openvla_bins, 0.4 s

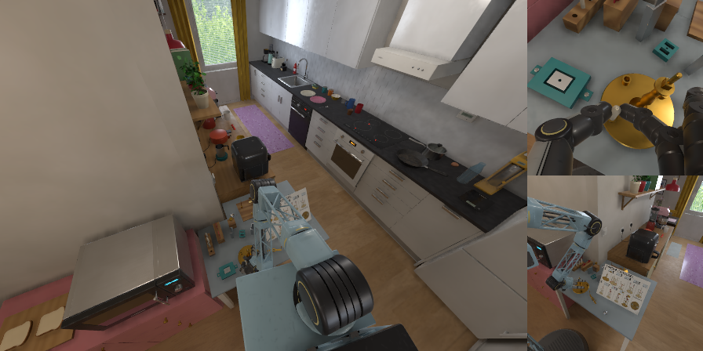R -119 576 1172, -46 16 87, 67 -59 46, 6, tips 0 -15 175, 30 102 174, 0 14 177, -30 102 174. Base. Camera 1338, 0 -68 -73

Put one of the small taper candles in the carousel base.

128 131 131 128 128 128 0 128 128 128 128 128 128 128 128 128 128 128 128 128 128 128
